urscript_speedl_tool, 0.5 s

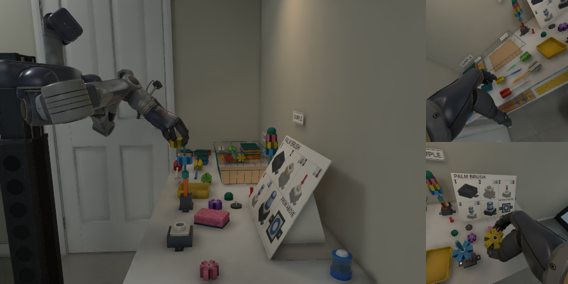R -121 172 1010, 25 90 36, 82 0 -57, 43, tips 15 15 124, 23 73 126, 6 73 126, -10 41 60, -21 40 54. L -325 134 1551, 0 100 0, -100 0 -3, 96, tips 15 12 123, 21 -106 124, 4 -106 125, -13 -107 122, -28 -104 102. Base. Camera 1204, 0 17 99, 100 2 0

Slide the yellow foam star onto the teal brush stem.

speedl(in_tool([0.088, -0.064, -0.021, 0.08, 0.02, -0.16]), a=5) # right
rq_move(180) # right
set_thumb([0.000, 0.000, 0.000]) # right
set_index([0.000, 0.000, 0.000]) # right
set_middle([0.000, 0.000, 0.000]) # right
set_ring([0.000, 0.000, 0.000]) # right
set_little([0.000, 0.000, 0.000]) # right
speedl(in_tool([-0.001, 0.000, 0.001, 0.00, 0.00, 0.00]), a=5) # left
rq_move(0) # left
set_thumb([0.000, 0.000, 0.000]) # left
set_index([0.000, 0.000, 0.000]) # left
set_middle([0.000, 0.000, 0.000]) # left
set_ring([0.000, 0.000, 0.000]) # left
set_little([0.000, 0.000, 0.000]) # left
set_base([0.000, 0.000, 0.000])
